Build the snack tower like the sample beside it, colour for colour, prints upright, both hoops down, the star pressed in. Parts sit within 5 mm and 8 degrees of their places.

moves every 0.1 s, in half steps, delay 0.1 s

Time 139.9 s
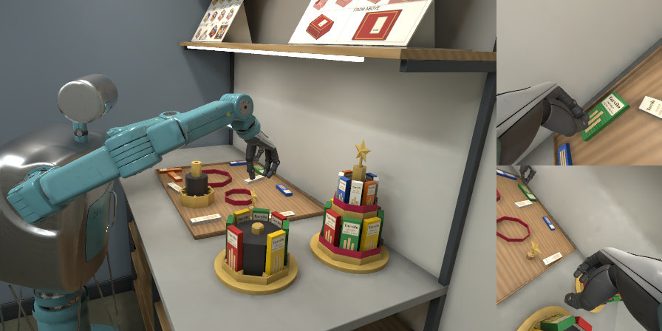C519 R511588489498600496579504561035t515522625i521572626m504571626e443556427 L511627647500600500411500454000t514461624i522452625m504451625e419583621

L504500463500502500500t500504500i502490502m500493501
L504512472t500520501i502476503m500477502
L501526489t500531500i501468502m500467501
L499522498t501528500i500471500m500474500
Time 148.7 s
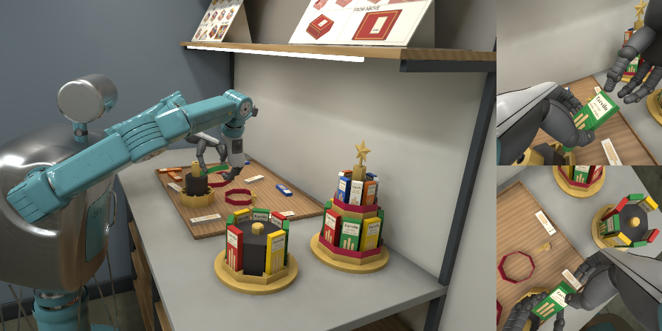C519 R485592512458563565535577447035t515522625i521572626m504572626e443554444 L474599529523591464416500446040t515483624i521428625m504428625e427561603

hold
hold
hold
R495508512499502502500t500507500i500494500m500494500
R488514524497502503500
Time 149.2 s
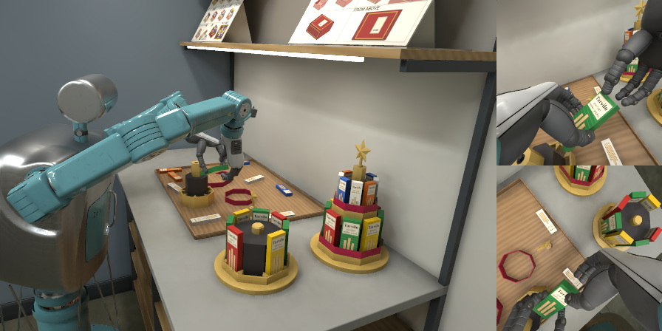C519 R484592512458563565534578447035t515522625i521572626m504571626e443554444 L474599529523591464416500446040t515483624i521428625m504428625e427561604

R486514525497500503500t500507500i500493500m500494500
R488510516t500506500i500493500m500494500
Rt500505500i500493500m500494500
Rt500505500i500493500m500494500
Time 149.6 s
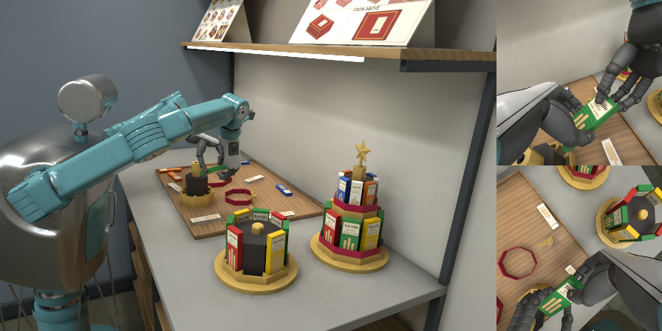C519 R482595516457563564533577446018t515530625i521563626m504563626e444555447 L474599529523591464416500446040t515483624i521428625m504428625e427561604

R501500502t500506500i500493500m500494500
Rt500503499i500497499m500499499
Rt500507498i499496498m500498499
Rt501511496i499494497m501498498
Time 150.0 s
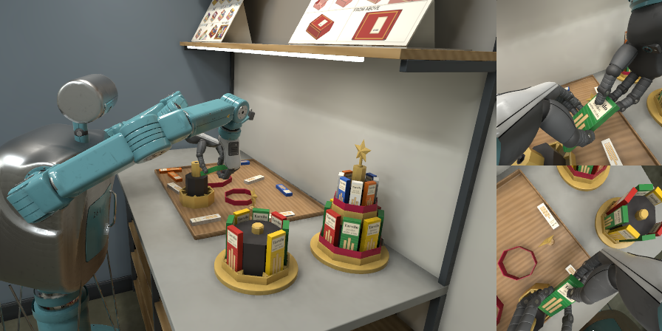C519 R482595516457563564533577446013t515531625i522559626m504560626e444555447 L474600529523591464416500446041t515483624i521428625m504427625e427561604

R500500500t501513496i499493497m501496498
hold
Rt501511497
Lt500495499i500503499m500503499
R500498500 L500498500t499500500i500501500m500501500
L500496500t500501500i500499500m500499500
R500496500 L500496500t500501500i500498500m500498500
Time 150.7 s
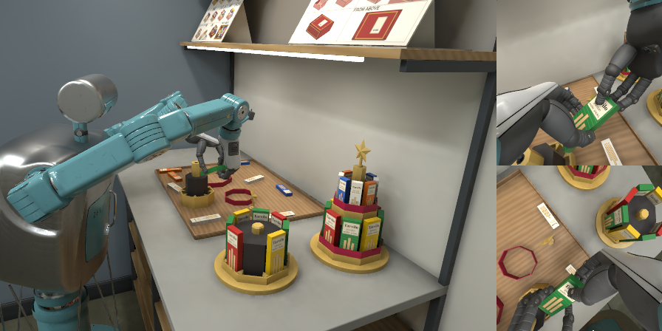C519 R482595517457563564533578446012t515532625i521559625m505560625e444555447 L474599529523591464416500446042t515484624i521427625m504427625e427561603

R505494488501498498500 L497490503t500501500i500498500m500497500
R515490466502494493500 L495478510t500502500i500497500m500497500
R516488449504490484500 L492466515t500508500i500490500m500490500
R511492445505482476500 L488458516t500506500
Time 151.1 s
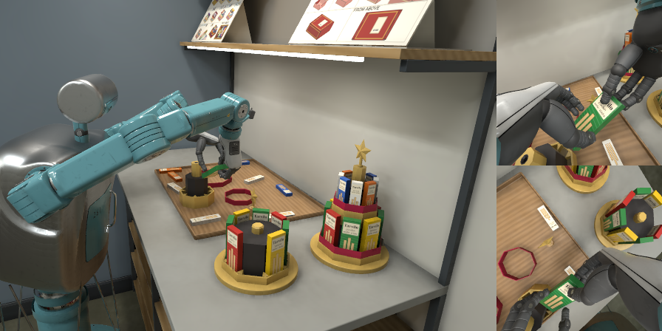C519 R483593514457564564535577447011t515532625i521558625m505559625e444554445 L473597530523591464416500446046t515486624i521425626m504424625e426560604

R505496446508478471500e483482420 L488456516t500504500
R502498449508476471500 L490460515
R500500450508476471500 L492466515
R498502452506476471500 L491468513
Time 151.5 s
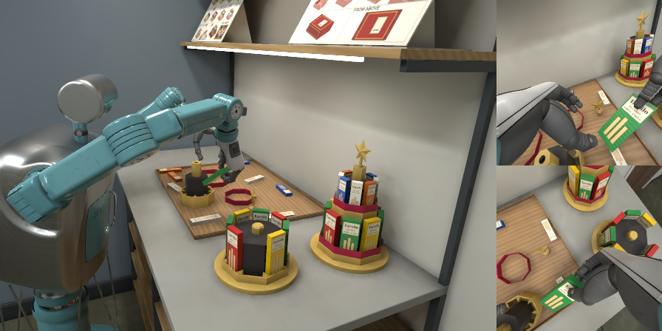C519 R485593502461569561557570457011t515532625i521558625m505559625e441551429 L471588533523591464416500446061t515491624i521416626m504416625e422558607

R498500452506474471500 L494476508
R498500452506474471500
R500502452506474471500
R500502452504474472500e473512437 L500500500
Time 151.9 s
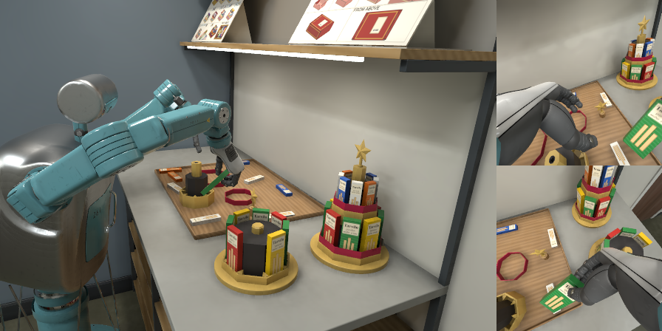C519 R485593492465574558577557473011t515532625i521558625m505559625e437553414 L470584535523591464416500446061t515491624i521415625m504415625e421557608

R498502452504472472500
R498500452505472474500
R498502452505472474500
R498502452503472474500
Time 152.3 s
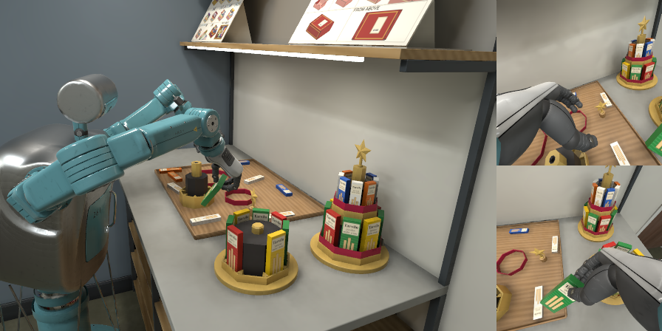C519 R484594482470579553591540492011t515532625i521558625m505559625e431557401 L470583535523591464416500446061t515491624i521415625m504415625e420557608

R498502452503472474500
R498500452503470474500t502512496m499498499
R498502452501470475500
R498502452501470475500
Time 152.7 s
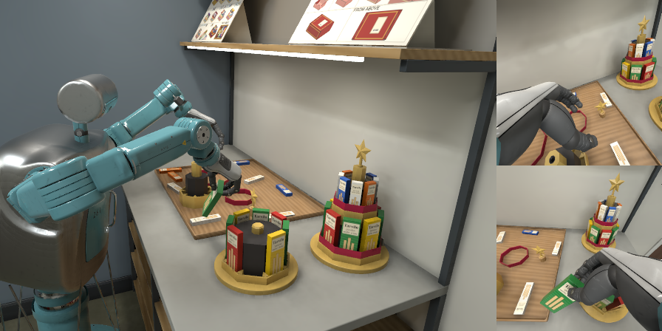C519 R484594472475583550597522512011t515532625i521559625m504559625e426564390 L470584535523591464416500446061t515491624i521415625m504415625e420557608

R499502454501470477500e473528466
R501502454501470477500e472526469
R501502454499468475500
R503502453499468475500
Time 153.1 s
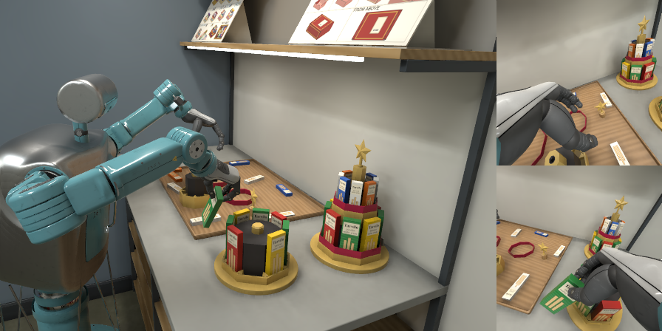C519 R484594462480587545594504533011t515533624i521559625m503560625e420570382 L470584535523591464416500446061t515491624i521415625m504415625e420557608

R503500453500468477500
R503502453498468478500
R503502455498466478500
R506502457498466478500
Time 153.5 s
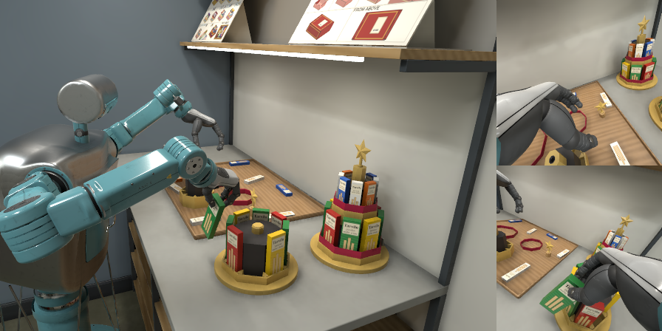C519 R485595452486590540583489554011t515533624i521559625m503560625e416576378 L470583535523591464416500446061t515491624i521415625m504415625e421557608

R508502456496466478500
R510502455496466478500
R512502457496466480500
R515502460494466481500
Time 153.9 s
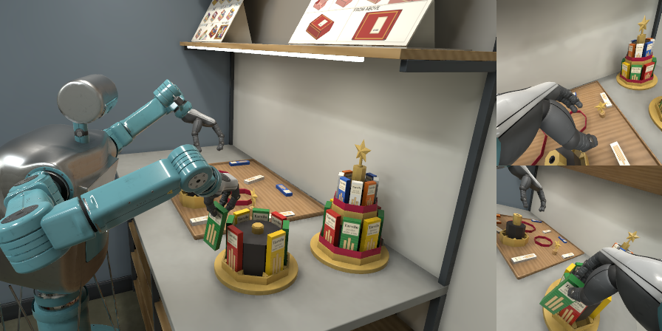C519 R487596442491593535565479573011t515533624i521559625m503560625e416580377 L470584535523591464416500446061t515491624i521415625m504415625e421557608

R520502461494466479500e523496514
R527502463494466479500e526492517 Le496494501
R540502465492466481500
R554502472493466483500
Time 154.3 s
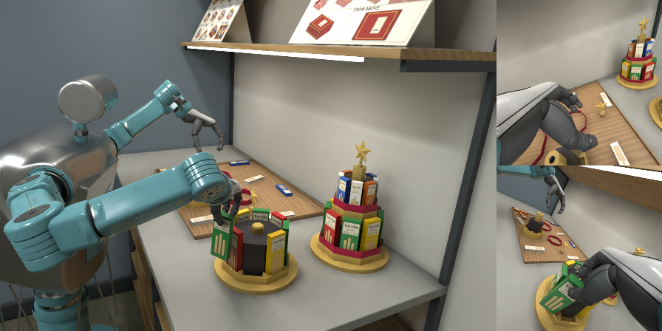C519 R491596433497595530542474587011t515533624i521559625m503560625e420580380 L470584535523591464416500446061t515491624i521415625m504415625e420556608

R561506482493470483500
R562508492494472485500
R548514507493480490500
R529520527496490493500
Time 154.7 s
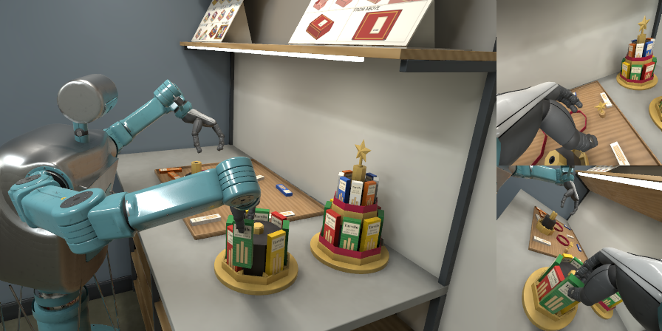C519 R503597429502596526518474595011t515533624i521559625m503560625e435578393 L470584535523591464416500446061t515491624i521415625m504415625e420556608

R512518528497496497500
R504510513
hold
hold
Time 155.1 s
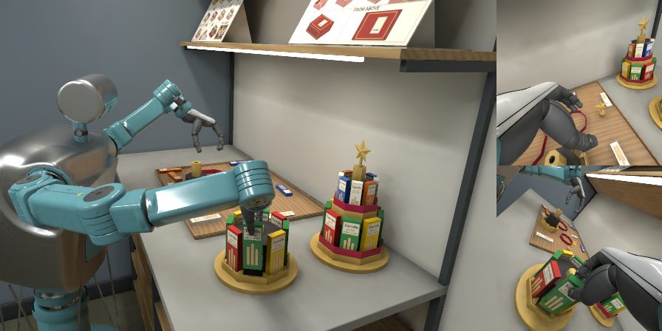C519 R507600433503597524512476596011t515533624i521559625m503560625e439578398 L470584535523591464416500446061t515491624i521415625m504415625e420556608

hold
R502504508498502501500
R506510513495502504500
R505516511t501511497
R502516508
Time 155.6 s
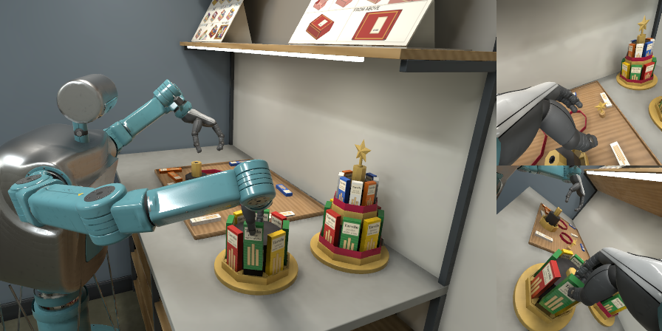C519 R508602434502597523513477597011t515533624i521559625m503560625e439578399 L470584535523591464416500446061t515491624i521415625m504415625e420556608

R501510502
hold
hold
hold
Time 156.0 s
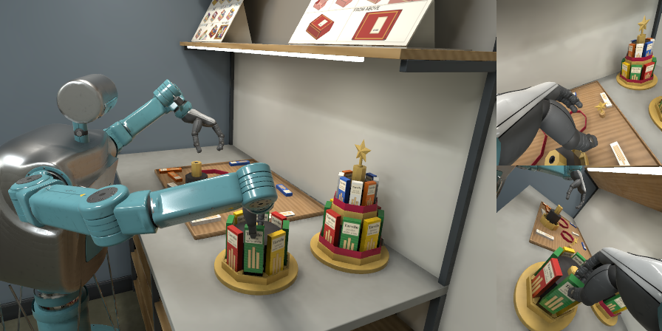C519 R508604435502598522513478597011t515533624i521559625m503560625e440579399 L470584535523591464416500446061t515491624i521415625m504415625e420556608

R499502502501500502500
R499504502499500502500
R501506502
R500506500
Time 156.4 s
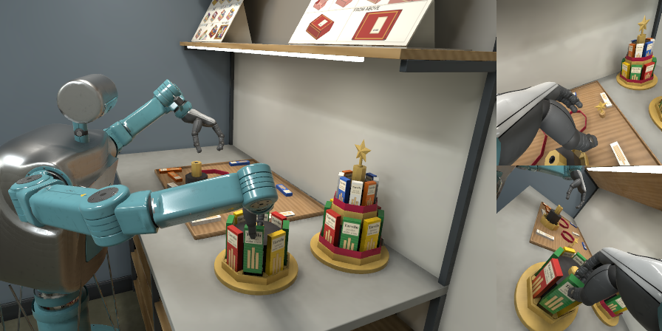C519 R508604435500598521513479597011t515533624i521559625m503560625e440580400 L470584535523591464416500446061t515491624i521415625m504415625e420556608

R500512500
R500516500
R501512502
hold
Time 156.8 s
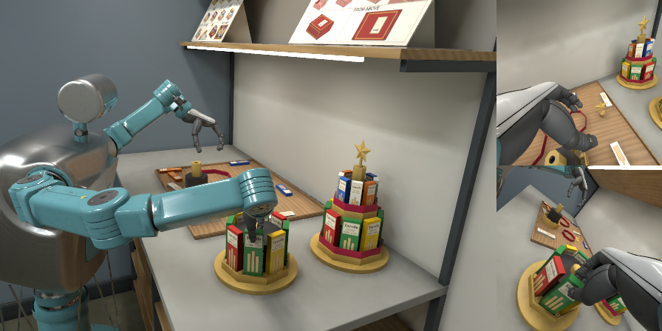C519 R508607435500598521513479597011t515533624i521559625m503560625e440581399 L470584535523591464416500446061t515491624i521415625m504415625e420556608

hold
hold
R501508502496500501500
R499516504494498502500
R500518506494498502500
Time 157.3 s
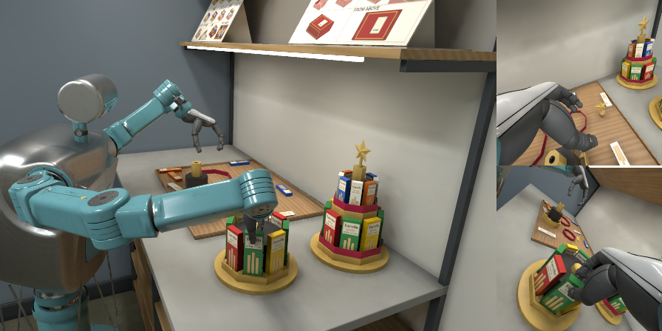C519 R508608436500598520513480597011t515533624i521559625m503560625e440581399 L470584535523591464416500446061t515491624i521415625m504415625e420556608

R501516504494500502500e501494502
hold
R501502502
hold
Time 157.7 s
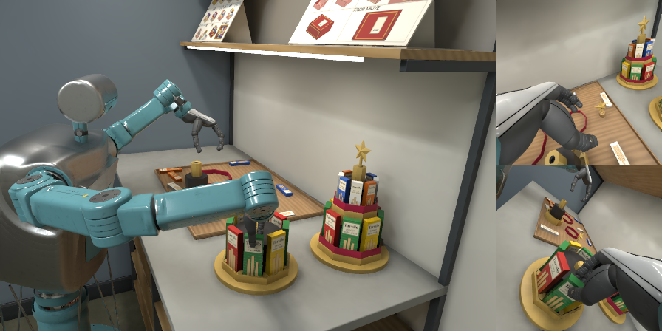C519 R508611436499599517513483598011t515533624i521559625m503560625e440581400 L470584535523591464416500446061t515491624i521415625m504415625e420556608

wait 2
R500500500t500506499i500497499m500499500
Rt501500500i500499500m500499500
R500498500t500499500i500501500m500501500
R500496500t500498500i500502500m500502500
R500494500t500498500i500502500m500503500
R500488500t500498500i500503500m500503500
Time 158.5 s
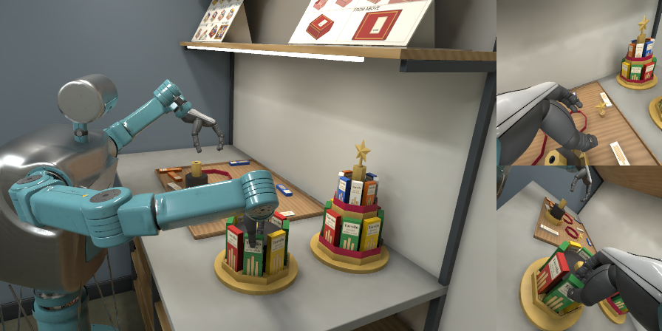C519 R508610437499599517513484598015t515531625i521560625m503561625e440580400 L470584535523591464416500446061t515491624i521415625m504415625e420556608

R500472500t500493500i500509500m500508500
R500454500t500492500i500510500m500509500
R500446500m501507500
R500450500
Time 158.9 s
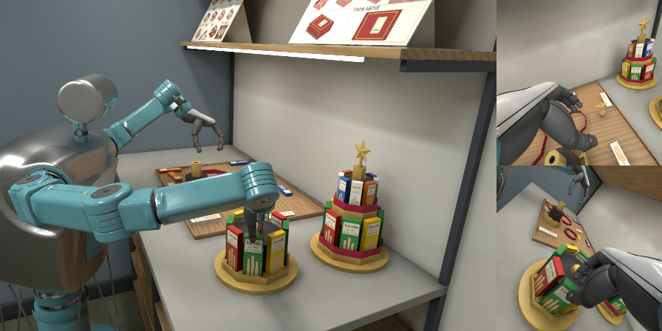C519 R508605437499599517513483598028t515525625i521568625m503568625e441578401 L470584535523591464416500446061t515491624i521415625m504415625e420556608

R500470500
R500488500m500501500
hold
hold
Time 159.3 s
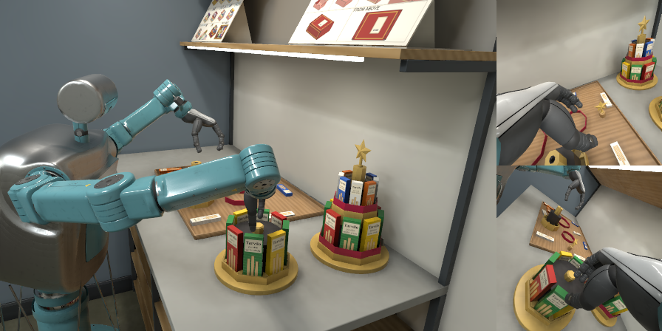C519 R508598437499599517513483598035t515522625i521572625m504571625e442575404 L470584535523591464416500446061t515491624i521415625m504415625e420556608

hold
B500499503
B500498512
B501496525
B501493538
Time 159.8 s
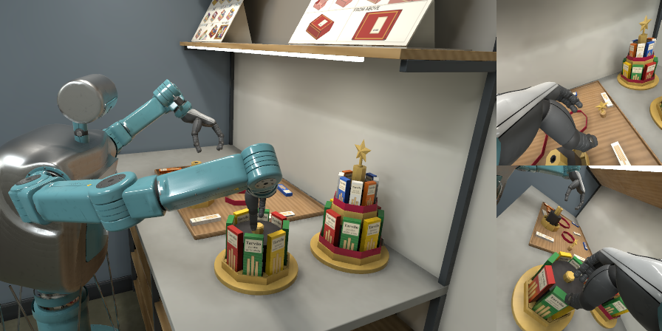C519 R509598438499599517512483598035t515522625i521572625m504572625e443575405 L469584536523591465417500445061t515491624i521415625m504415625e418556608

B501491550
B502490560
B502489567
B502488572
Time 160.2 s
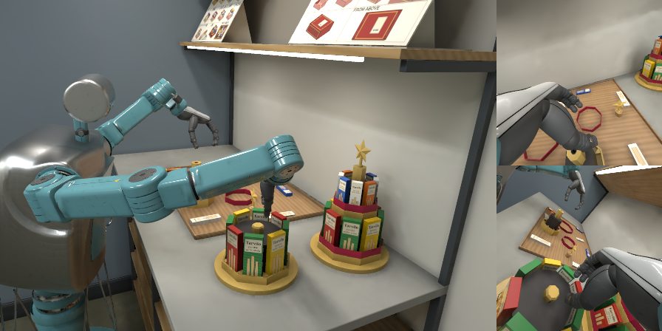C519 R517598459496599517498483599035t515522625i521572625m504572625e457575417 L464583550528591468426500433061t515491624i521415625m504415625e403556614

B502487574
B502487575
B502488572
B502489568
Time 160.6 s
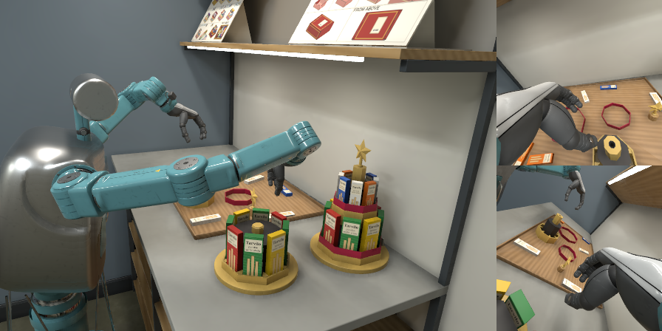C519 R523598493493599515476483596035t515522625i521572625m504572625e474575438 L451584570535591475442500418061t515491624i521415625m504415625e378556619

B502490561
R500500500 B502491551
B501493540
B501495528
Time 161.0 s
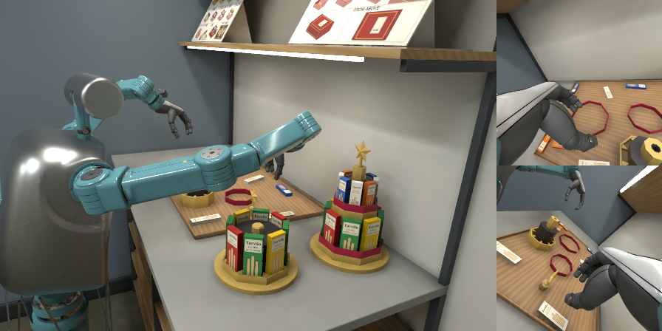C519 R522598522490599513458484589035t515522625i521572625m504572625e484575459 L437584584539591482459500409061t515491624i521415625m504415625e356556618

B500498515
hold
hold
hold
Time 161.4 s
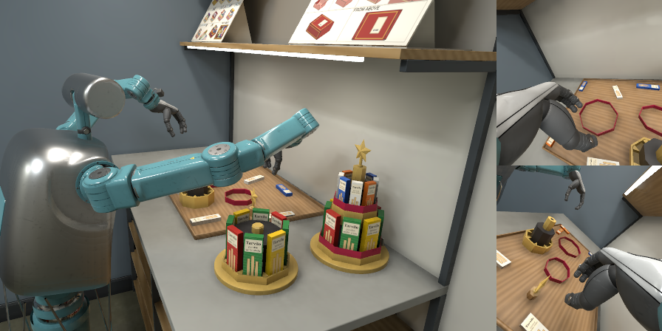C519 R521598531489599513453484587035t515522625i521572625m504572625e487575466 L433584588539591485464500407061t515491624i521415625m504415625e350556617

hold
hold
hold
R488508522499510502500t500501500m500499500 L502514514t500492500i500505500m500506500
R476516545500520506500 L506530527501500502500t500487500i500511500m500511500
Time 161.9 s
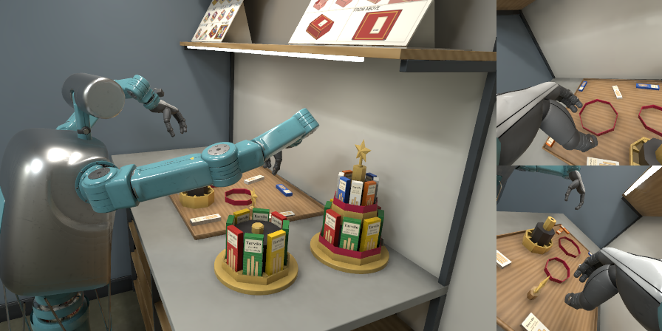C519 R521598530489599513453483587035t515522625i521572625m504572625e486575465 L433584587539591485464500407061t515491624i521415625m504415625e350556617

R467524564498528509500 L507544539501500504500t500487500i500512500m500512500
R463526571499534511500 L509548543t500498500i500501500m500501500
R459528575497536511500e502506493 L508554548501500502500t500494499i500503499m500501499
R458528577497536511500e498498501 L506556550501500504500t500498500i500503500m500503500
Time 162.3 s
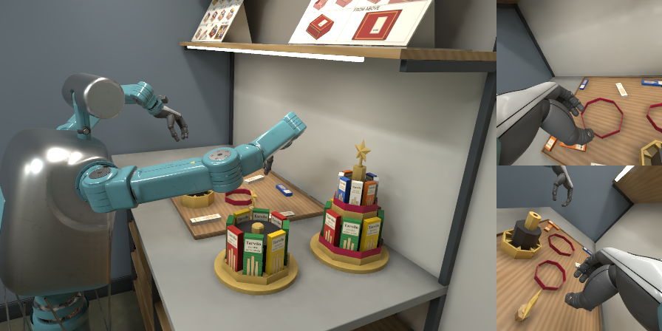C519 R515602542486598514471483594034t515522625i521572625m504571625e487577462 L434592595538591485464500407039t515480624i521426626m504426625e348562620

R459528579497536511500e497494511 L509558552501498504500t500499500i500504500m500503500
R458528577497536511500 L509558552503498503500t500497500i500505500m500503500
R458530577497536511500 L509560552503500503500t500501500i500501500m500501500
R459528579497534511500 L509558552t500496500i500502500m500502500
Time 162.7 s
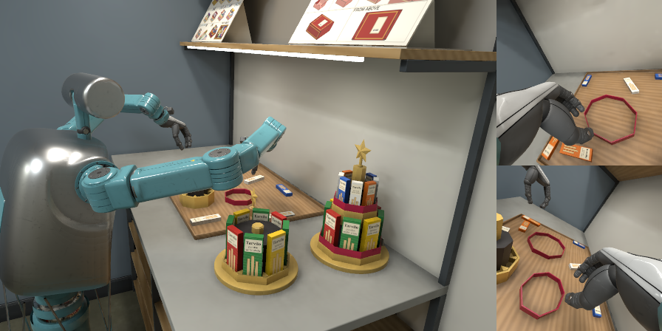C519 R506608558482597515498484599034t515522625i521572625m504571625e487577464 L436604605535592486464500407035t515478624i521428625m504427625e346569623

R458528577497534511500 L508556550501500502500t500501500i500499500m500501500e493524506
R460528576495536512500 L507554546501498504500
R460528576495536512500e479472563 L508550541
R458530577495534512500 L506548536502500501500
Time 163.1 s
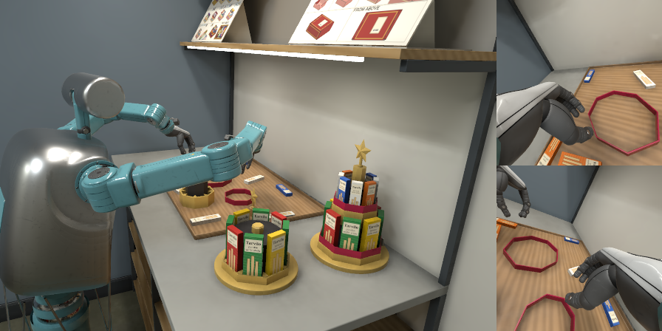C519 R497614575478596517524488596034t515522625i521572625m504571625e485574474 L438616616533593487464500407033t515477624i521429625m504429625e344575625

R459530575495534512500 L504544528
R462530570495532512500 L504538520
R468532562495528510500 L503532510500500500500
R474534552494524508500e467498558 L501528504
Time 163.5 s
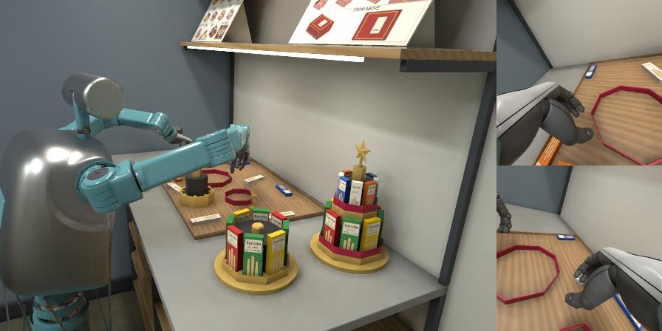C519 R489620591474595519547495588034t515522625i521572625m504571625e479570488 L439625622532594488464500407034t515478624i521429625m504429625e344580626

R484536532497516505500e478502540 L500516500
R494534514
R499522502
R500510500500500500500
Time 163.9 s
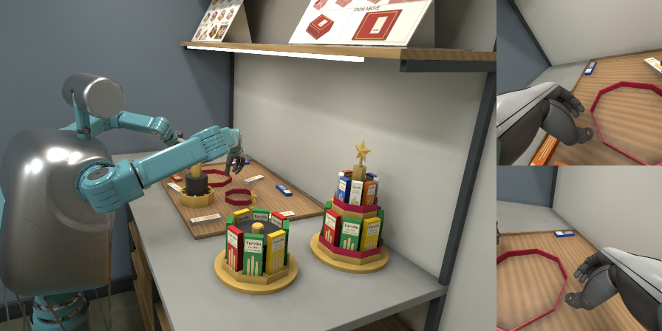C519 R485628598472594520557500582034t515522625i521572625m504571625e475571497 L439629622532594488464500407034t515478624i521429625m504429625e344582626

hold
hold
hold
R498518501 L500520500
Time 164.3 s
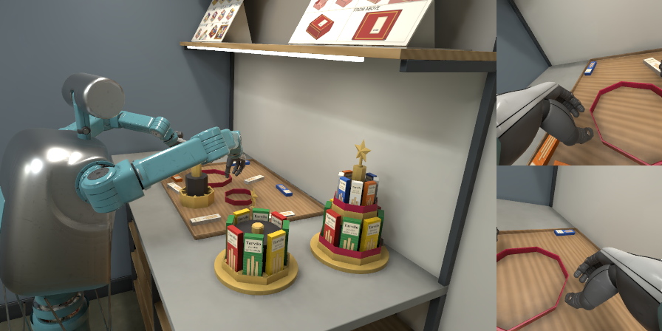C519 R485629598472594520557500582034t515522625i521572625m504571625e475572497 L439629622532594488464500407034t515478624i521429625m504429625e344582626

R498536501 L502538499
R499542502 L502544501
R499534502 L502534501500498500500e506508500
R494520502 L503520497
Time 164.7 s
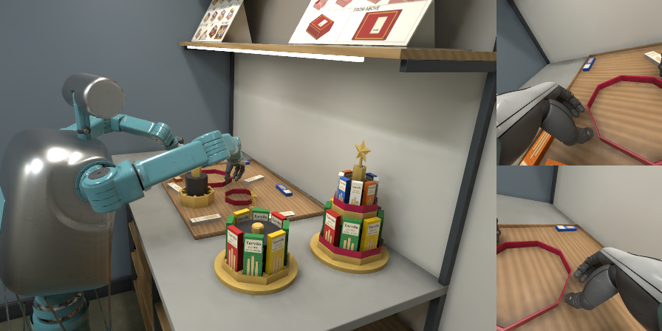C519 R485636599472594520557500582034t515522625i521572625m504571625e475575498 L439636623532594488464500407034t515478624i521429625m504429625e345584627

R493508504e502512499 L507508496
R493502504 L507504496
R495502504 L507502496
R495500504 L505500496
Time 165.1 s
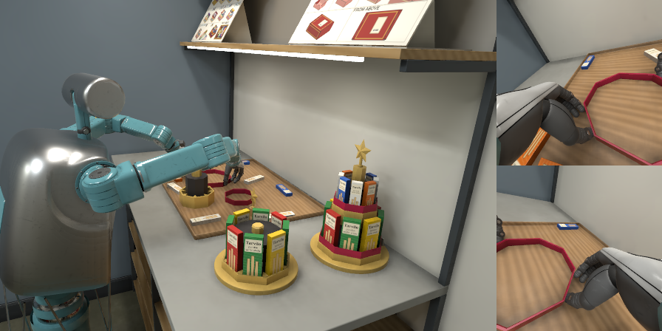C519 R483638599472594520557500582034t515523625i521572625m504571625e475577499 L441637622532594488465500406034t515478624i521429625m504429625e346585627

R494500502 Lm500499500
R496500501i500499500 L504500499
R496496501t502499500 L503496497
R497480503 L501480498t502500501
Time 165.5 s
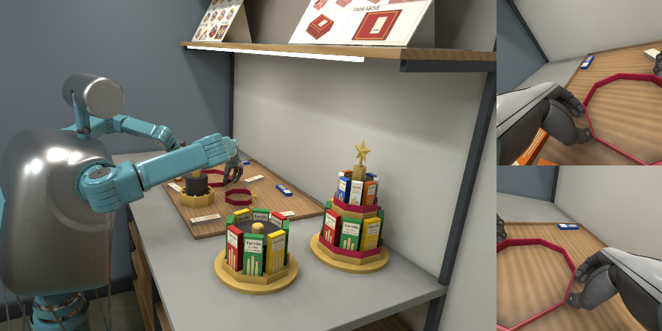C519 R483637599473594520557500582033t514523625i521572626m504571625e475577499 L441637622532594488465500406034t514478624i521429625m504428625e347585627

R496460501 L501460498
R496440501 L502440499t503500501
R498426501t503500500 L504424499
R498414501i501500500e491462497 L502412499e498458492
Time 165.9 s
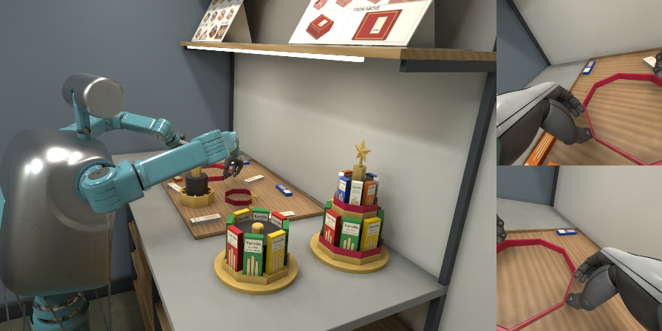C519 R483628599473594520557500582034t514522624i521571625m504571625e475574498 L441629622532594488465500406034t514478625i521429625m504428625e347582626

R496408501e486458496 L502406499t504500500e499452490
R494410502 L501410498
R496418501t503499499 L501418498
R496430501 L504430499t504500500
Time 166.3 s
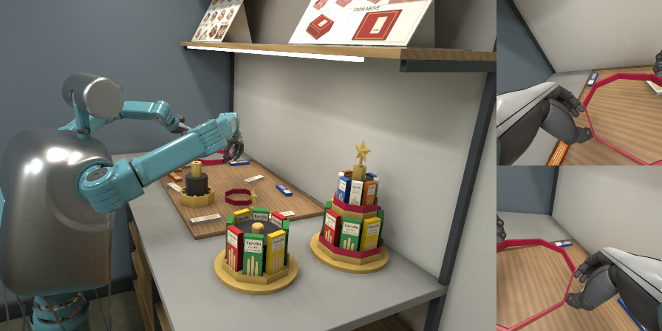C519 R483610599473594520558500582034t514523624i521572626m504571625e473566497 L441611622532594488465500406034t514478625i521429625m504428625e346574625

R496444501t503499500 L504442499t504500500
R494466502 L501466498
Rt502499501i500498500
Rt501503500i500496499m500498500 Lt505500499
